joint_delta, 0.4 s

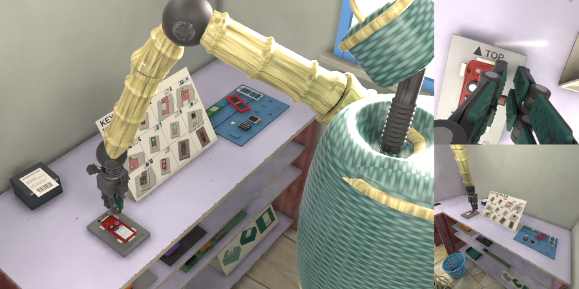R joints 122 -9 6 98 -16 -17 46, 778 -98 77, 14 -5 -99, -33 -94 0, 11. Torso joints 742. Camera 111 826 1264, 26 -71 -65, -94 -34 1

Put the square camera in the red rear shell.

R467485506439506475506497
